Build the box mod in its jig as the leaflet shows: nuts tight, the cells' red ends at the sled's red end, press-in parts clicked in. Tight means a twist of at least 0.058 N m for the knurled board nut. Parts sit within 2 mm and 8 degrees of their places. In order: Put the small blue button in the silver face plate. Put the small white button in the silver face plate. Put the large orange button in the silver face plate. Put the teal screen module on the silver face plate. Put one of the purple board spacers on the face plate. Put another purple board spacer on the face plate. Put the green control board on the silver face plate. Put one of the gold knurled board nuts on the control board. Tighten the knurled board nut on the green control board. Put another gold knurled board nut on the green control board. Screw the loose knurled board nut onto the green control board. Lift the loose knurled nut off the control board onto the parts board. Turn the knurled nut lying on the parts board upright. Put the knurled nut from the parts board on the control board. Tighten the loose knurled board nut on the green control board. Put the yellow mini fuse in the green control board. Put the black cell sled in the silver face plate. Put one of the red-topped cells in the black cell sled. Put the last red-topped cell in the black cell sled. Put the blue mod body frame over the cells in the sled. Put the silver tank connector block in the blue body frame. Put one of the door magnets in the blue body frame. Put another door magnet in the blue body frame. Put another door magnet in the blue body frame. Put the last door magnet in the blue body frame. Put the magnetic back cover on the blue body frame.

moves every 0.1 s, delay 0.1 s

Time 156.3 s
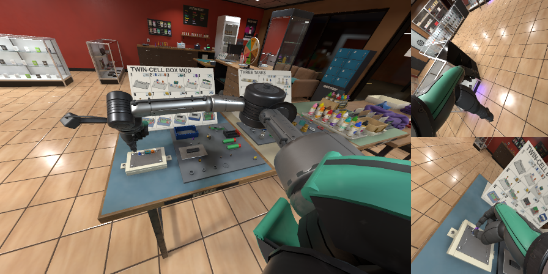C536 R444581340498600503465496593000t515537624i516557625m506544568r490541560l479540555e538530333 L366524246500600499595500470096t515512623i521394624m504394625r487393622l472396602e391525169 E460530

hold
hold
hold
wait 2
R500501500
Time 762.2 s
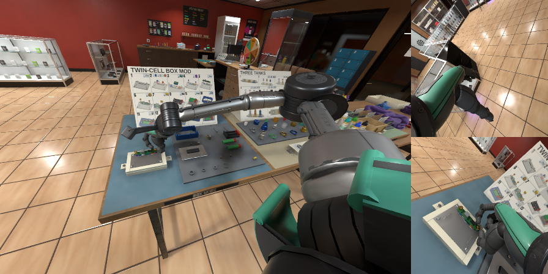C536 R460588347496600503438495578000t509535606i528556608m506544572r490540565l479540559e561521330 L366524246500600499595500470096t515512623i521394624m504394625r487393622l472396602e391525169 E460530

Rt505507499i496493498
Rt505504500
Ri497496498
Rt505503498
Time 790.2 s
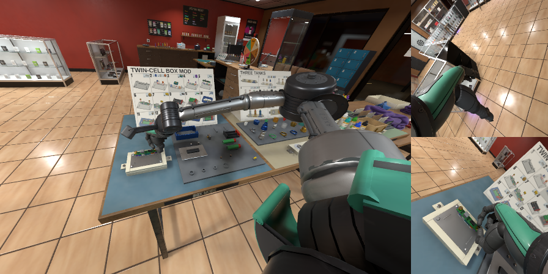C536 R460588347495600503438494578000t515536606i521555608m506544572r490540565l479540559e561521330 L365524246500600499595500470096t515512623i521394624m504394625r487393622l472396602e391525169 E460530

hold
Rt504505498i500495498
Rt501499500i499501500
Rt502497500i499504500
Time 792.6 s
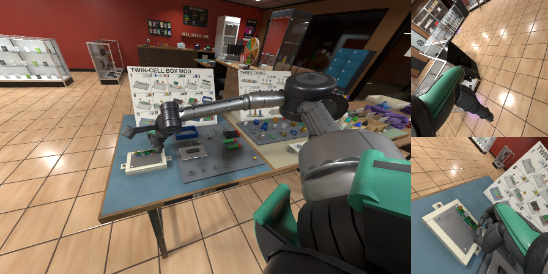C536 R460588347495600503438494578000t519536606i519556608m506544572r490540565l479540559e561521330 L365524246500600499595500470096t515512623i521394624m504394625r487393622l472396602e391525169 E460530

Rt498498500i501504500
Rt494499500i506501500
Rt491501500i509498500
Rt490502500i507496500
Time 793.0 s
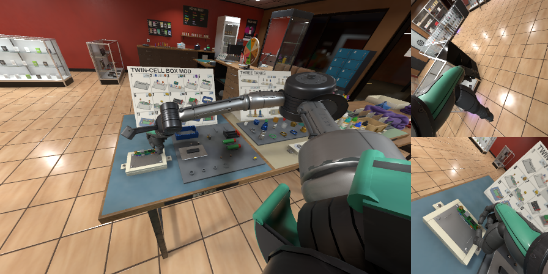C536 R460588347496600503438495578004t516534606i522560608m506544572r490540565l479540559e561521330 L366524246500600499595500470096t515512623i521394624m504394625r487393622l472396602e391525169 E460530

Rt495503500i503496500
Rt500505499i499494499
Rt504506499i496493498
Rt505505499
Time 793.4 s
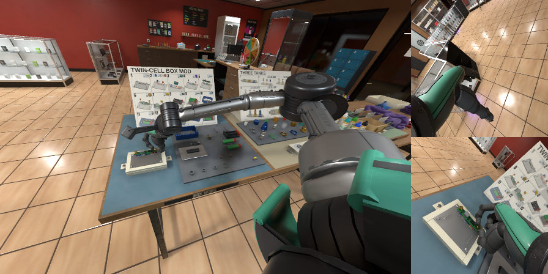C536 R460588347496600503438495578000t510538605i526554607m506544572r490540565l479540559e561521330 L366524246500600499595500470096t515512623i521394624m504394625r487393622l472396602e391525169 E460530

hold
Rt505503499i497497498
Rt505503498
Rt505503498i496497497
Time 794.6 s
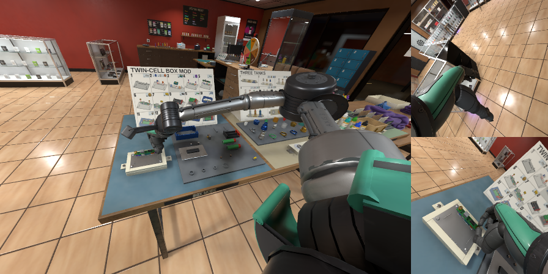C536 R460588347496600503438495578001t520535605i518557608m506544572r490540565l479540559e561521330 L365524246500600499595500470096t515512623i521394624m504394625r487393622l472396602e391525169 E460530

Rt496498500i504502500
Rt491500500i508499499
Rt489502500i508497500
Rt493503500i505496500
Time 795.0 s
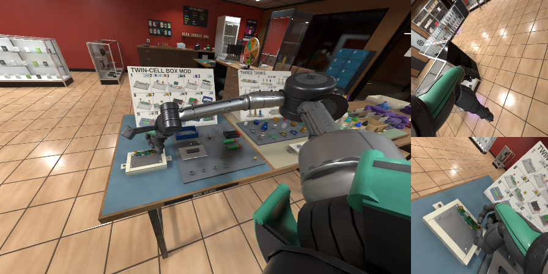C536 R460588347496600503438495578003t514534605i524559607m506544572r490540565l479540559e561521330 L366524246500600499595500470096t515512623i521394624m504394625r487393622l472396602e391525169 E460530

Rt498504500i500495500
Rt503506499i497494498
Rt505507499i496493498
Rt505504499i497496498
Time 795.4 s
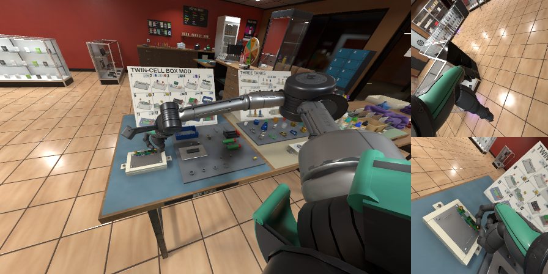C536 R460588347496600504438494578000t510538606i526553607m506544572r490540565l479540559e561521330 L366524246500600499595500470096t515512623i521394624m504394625r487393622l472396602e391525169 E460530

Ri497496498
Rt505503498
Rt505503498i497496497
Rt505503498i496496497
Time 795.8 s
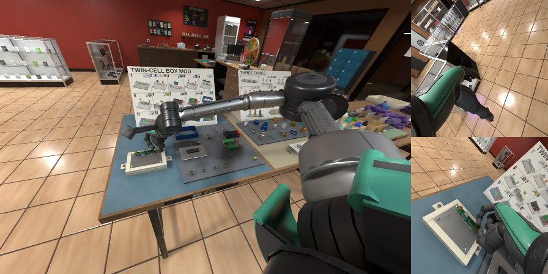C536 R460588347496600504438494578000t512537606i524554608m506544572r490540565l479540559e561521330 L365524246500600499595500470096t515512623i521394624m504394625r487393622l472396602e391525169 E460530

Rt506504497
Ri497496497
Rt505504498
Ri499496498
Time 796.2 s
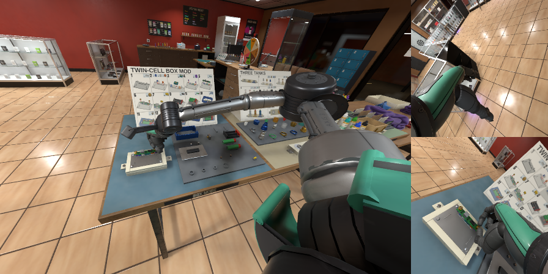C536 R460588347496600503438494578000t517536606i519555608m506544572r490540565l479540559e561521330 L365524246500600499595500470096t515512623i521394624m504394625r487393622l472396602e391525169 E460530

Rt503503498i500497498
Rt503500499i500501499
Rt502498500i499504500
Rt502497500
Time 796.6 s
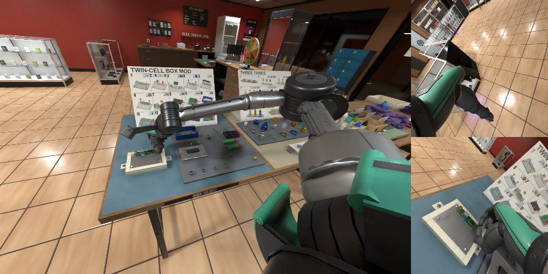C536 R460588347496600503438495578000t519536605i519557607m506544572r490540565l479540559e561521330 L365524246500600499595500470096t515512623i521394624m504394625r487393622l472396602e391525169 E460530

Rt500497500
Rt499499500i501502500
Rt498500500
Rt501500500i499500500
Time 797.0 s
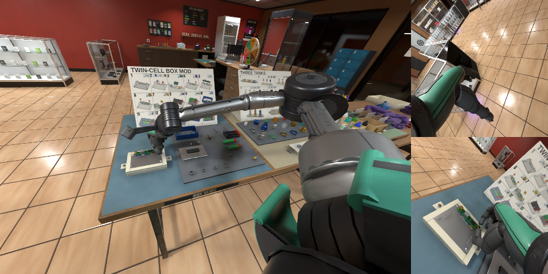C536 R460588347496600503438495578004t519533605i519560608m506544572r490540565l479540559e561521330 L366524246500600499595500470096t515512623i521394624m504394625r487393622l472396602e391525169 E460530

Rt500499500i499500500
Rt499499501i499501500m500499502r500500501l500499501
Rt498499501i500502500
Rt499503501i501496500
Rt499505500
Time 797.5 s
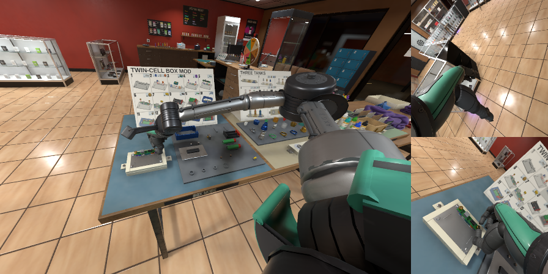C536 R460588347496600503438495578004t518533606i518561608m506543574r490540566l479539560e561521330 L366524246500600499595500470096t515512623i521394624m504394625r487393622l472396602e391525169 E460530

Ri500495500
Ri500495500
Rt500498499i500499499
Rt501501498i501497498m500500497r500500498l500500498
Rr500500497
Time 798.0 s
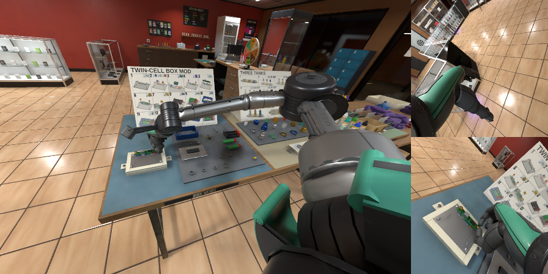C536 R460588347496600504438494578000t517535606i519556607m506543574r490540566l479539559e561521330 L365524246500600499595500470096t515512623i521394624m504394625r487393622l472396602e391525169 E460530

Ri500497499m500500497l501500497
Rt500503499i500497499m500500497r500500497
Rm500500497r500500497l501500498
Rm500500497r500500497l500500498
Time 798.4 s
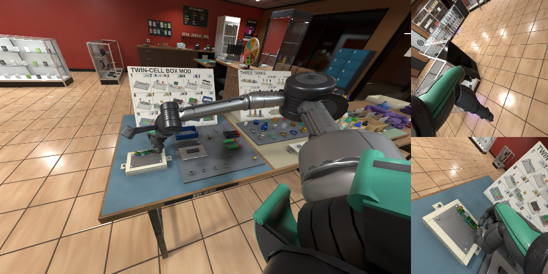C536 R460588347496600503438494578000t518536606i519556607m507544570r490540562l479540556e561521330 L365524246500600499595500470096t515512623i521394624m504394625r487393622l472396602e391525169 E460530

Rm500500497l500500498
Rm500500497r500501498l500501498
Rm500501498
hold
Rr500501499l500500499
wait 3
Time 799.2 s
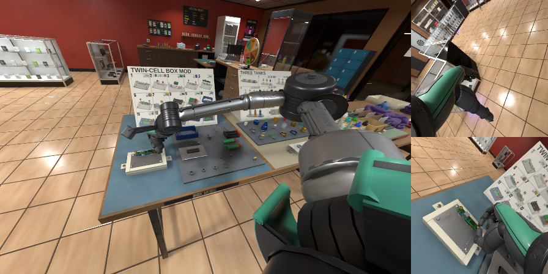C536 R460588347496600503438495578000t517536606i519556608m507544566r490541559l478540553e561521330 L366524246500600499595500470096t515512623i521394624m504394625r487393622l472396602e391525169 E460530

hold
Rm500500501r500500501l500500501
Rt500499500i500503500m500500502r500500502
Rt500497500i501505500m500500503r500499503l500500502
Rt497498500i503504500m500500503l500499502
Rt494499500i506501500r500500502l501499502
Rt491501500i507497500m500500502r500500502l501500502
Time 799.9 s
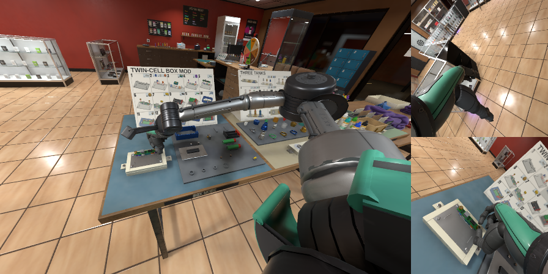C536 R460588347496600503438495578004t515534606i522560607m507544569r490540562l478540555e561521330 L365524246500600499595500470096t515512623i521394624m504394625r487393622l472396602e391525169 E460530

Rt493502500i506497500m500500502
Rt497503500i502496500r500500502
Rt502505499i498495499l500500501
Rt505506499i496493498m500500501
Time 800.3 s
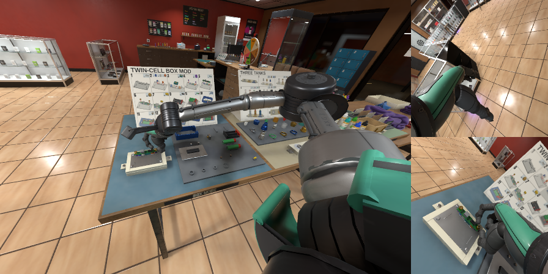C536 R460588347496600503438495578000t508536606i527556608m507544571r491541564l479540557e561521330 L366524246500600499595500470096t515512623i521394624m504394625r487393622l472396602e391525169 E460530

Rt505505499
Ri497496499
Rt504503499i497497498m500500501r500500501l500500501
Rt505503499i497497498
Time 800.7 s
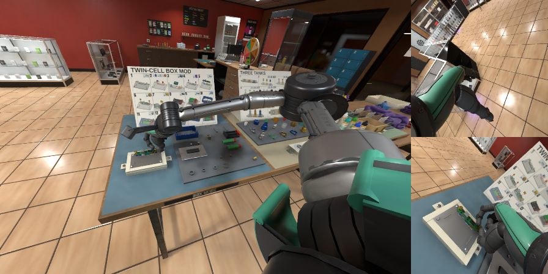C536 R460588347495600504438494578000t510538606i524554608m507544572r491541564l479540558e561521330 L366524246500600499595500470096t515512623i521394624m504394625r487393622l472396602e391525169 E460530

Rt506503498i497497498
Rt506503498
Rt506503497i497496497
Rt505504497
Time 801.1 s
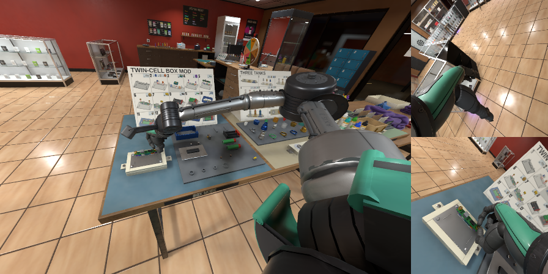C536 R460588347496600504438494578000t514537606i521556608m507544572r491541565l479540558e561521330 L366524246500600499595500470096t515512623i521394624m504394625r487393622l472396602e391525169 E460530

R500501499
Rt502499500i499500500
Rt502498500i499503500
Rt502497500i499505500
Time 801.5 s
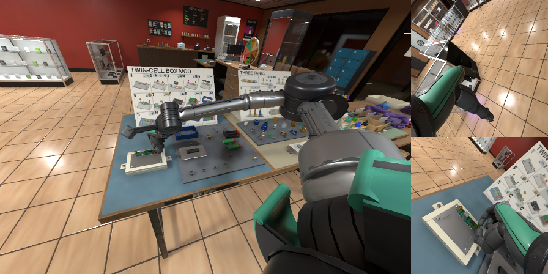C536 R460588347495600503438494578000t517536606i519556608m507544572r491541565l479540558e561521330 L365524246500600499595500470096t515512623i521394624m504394625r487393622l472396602e391525169 E460530

Rt499497500i501504500
Rt495499500i505502500
Rt492501500i508498500
Rt491502500i508497500
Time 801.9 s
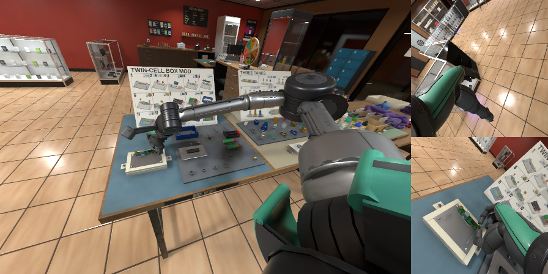C536 R460588347496600503438495578004t514534606i523560608m507544572r491541565l479540558e561521330 L366524246500600499595500470096t515512623i521394624m504394625r487393622l472396602e391525169 E460530

Rt494503500i504496500
Rt499504499i499495499
Rt503506499i496493498
Rt505506499i496493498
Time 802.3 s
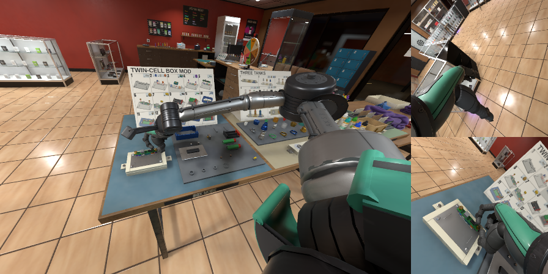C536 R460588347496600503438495578000t509537605i526555607m507544572r491541565l479540558e561521330 L366524246500600499595500470096t515512623i521394624m504394625r487393622l472396602e391525169 E460530

Rt504503500i497496499
Rt505503499
Rt505503498i497497497
Rt505503498i497497497
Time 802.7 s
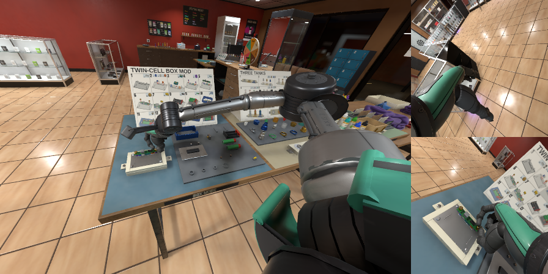C536 R460588347495600504438494578000t512537606i524554608m507544572r491541565l479540558e561521330 L365524246500600499595500470096t515512623i521394624m504394625r487393622l472396602e391525169 E460530

Rt505503497
Rt506504498i498497498
Ri498496498
Rt505504498
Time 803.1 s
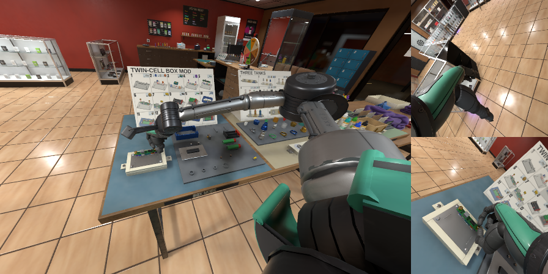C536 R460588347496600503438494578000t515536606i520556608m507544572r491541565l479540558e561521330 L366524246500600499595500470096t515512623i521394624m504394625r487393622l472396602e391525169 E460530

Ri499496498
Rt502499499i499502500
Rt502497499i499505500
Rt501497500i500505500
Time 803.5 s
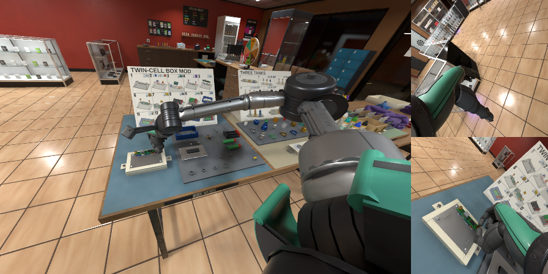C536 R460588347496600503438495578000t518536605i519556607m507544572r491541565l479540558e561521330 L365524246500600499595500470096t515512623i521394624m504394625r487393622l472396602e391525169 E460530

Rt497498500i503503500
Rt493500500i507499500
Rt490501500i508497500
Rt493502501i506496500
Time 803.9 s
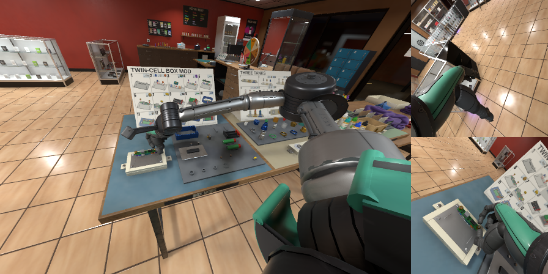C536 R460588347496600503438495578003t512534605i525559608m507544572r491541565l479540558e561521330 L366524246500600499595500470096t515512623i521394624m504394625r487393622l472396602e391525169 E460530

Rt497503500i501495499
Rt502506499i497494498
Rt505507498i496493498
Rt505505499i497496499
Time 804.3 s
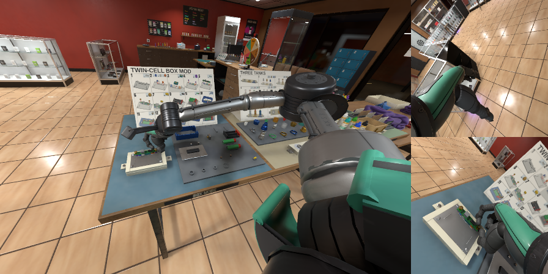C536 R460588347496600503438495578000t510538605i525554607m507544572r491541565l479540558e561521330 L366524246500600499595500470096t515512623i521394624m504394625r487393622l472396602e391525169 E460530

hold
Rt504503498i497497498
Rt505503498
Rt506503498i497497498
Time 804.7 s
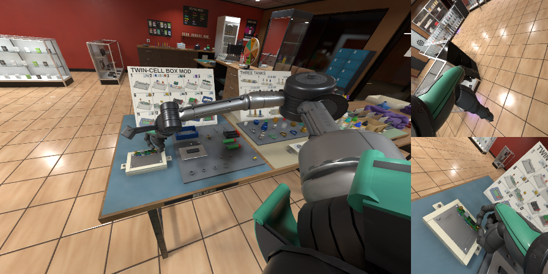C536 R460588347495600504438494578000t512537606i524555608m507544572r491541565l479540558e561521330 L365524246500600499595500470096t515512623i521394624m504394625r487393622l472396602e391525169 E460530

Ri497496498
Rt505504498i497496498
hold
Rt504504498
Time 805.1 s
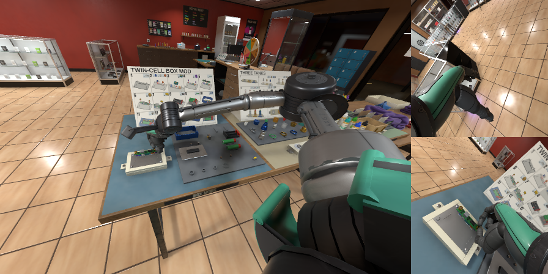C536 R460588347495600504438494578000t516536606i519555608m507544572r491541565l479540558e561521330 L365524246500600499595500470096t515512623i521394624m504394625r487393622l472396602e391525169 E460530

Rt502499499i499501499
Rt502498499i499504499
Rt502497499i499505499
Rt499498500i502504500
